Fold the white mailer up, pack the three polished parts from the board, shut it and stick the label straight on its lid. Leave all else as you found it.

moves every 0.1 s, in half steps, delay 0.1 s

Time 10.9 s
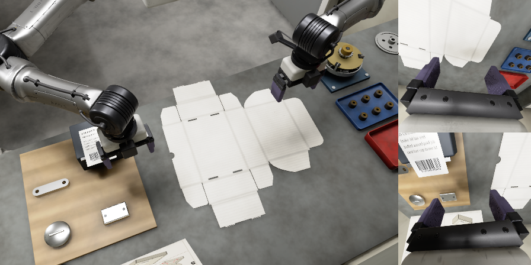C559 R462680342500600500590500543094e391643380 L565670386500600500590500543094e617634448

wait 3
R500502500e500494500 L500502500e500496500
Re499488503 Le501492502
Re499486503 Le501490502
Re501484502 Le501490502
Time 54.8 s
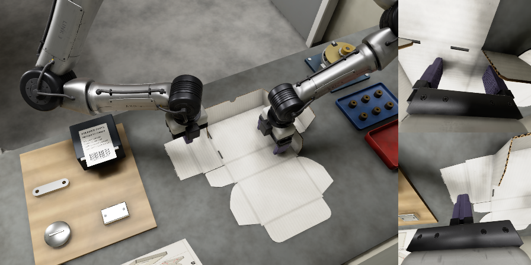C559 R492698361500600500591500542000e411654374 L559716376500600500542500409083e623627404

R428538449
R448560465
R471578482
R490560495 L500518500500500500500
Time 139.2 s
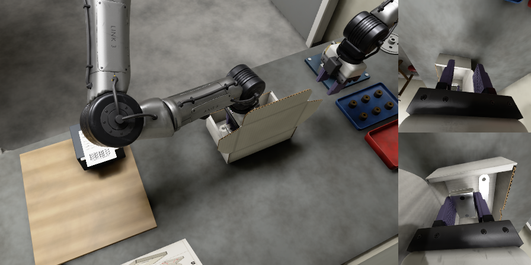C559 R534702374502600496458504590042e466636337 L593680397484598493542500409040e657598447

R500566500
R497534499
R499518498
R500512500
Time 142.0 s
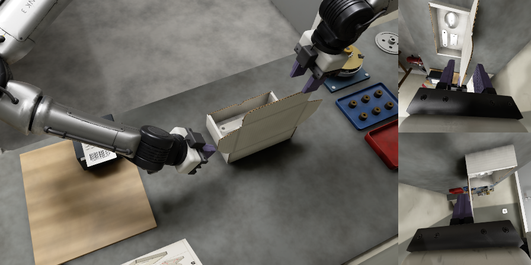C559 R516680344569565532458500591000e413613340 L561648372484598493542500409040e640583408

R551498531
hold
R496500501
hold
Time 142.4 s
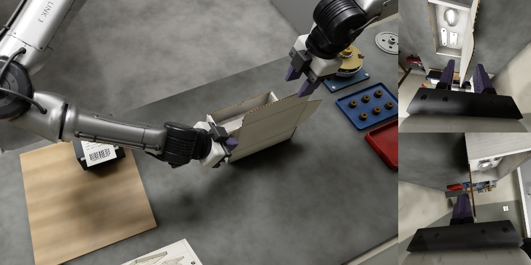C559 R524679349569564533458500591000e419614337 L560649371484598492542500409040e640584408

hold
hold
L497528499e493508492
Re498500501 L497554497e490528489
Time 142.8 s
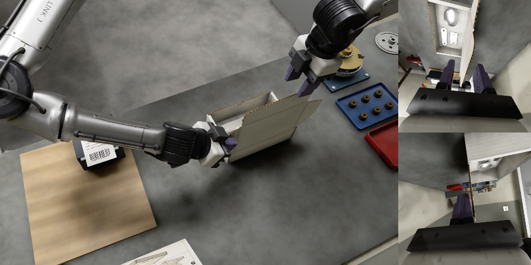C559 R524679349569564533458500591000e419614337 L560650371484598492543500409040e639585407

L498564494
L500558494
L499536498
hold
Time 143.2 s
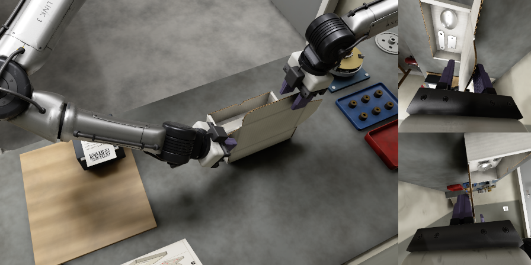C559 R524679349569564533458500591000e419614337 L560663371484598493542500409040e638593406

L500500500
L500498500500502500460
hold
L500500500
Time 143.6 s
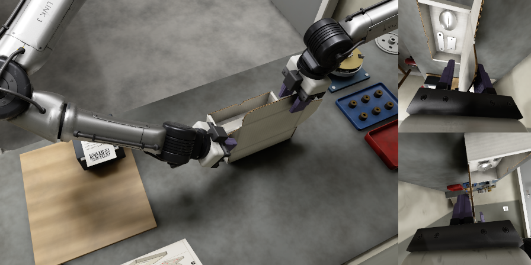C559 R524679349569564533458500591000e419614337 L560663371484598493542500409040e638593406

hold
hold
hold
hold
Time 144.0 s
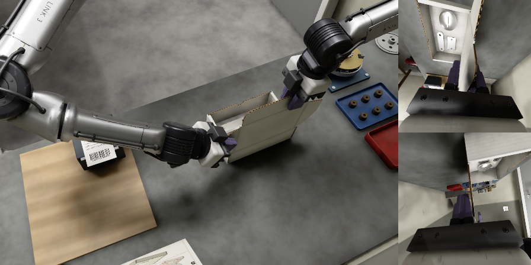C559 R524679349569564533458500591000e419614337 L560664371484598493542500409013e638593406

hold
hold
hold
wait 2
R485500501
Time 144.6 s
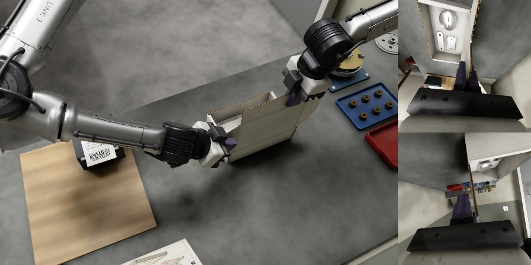C559 R524679349569564533458500591000e419614337 L560664371484598493542500409002e638593406

R472500503
R468500511
R472500518
R483500525
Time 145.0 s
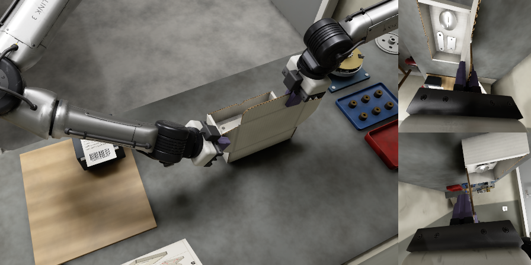C559 R518679350569564533458500591000e413613340 L560664371484598493541500409002e638593406

R494502532500502500500
R503502533500510500500 L503500497499496498500
R509502533500518500500
R515500531500524500500e494526515
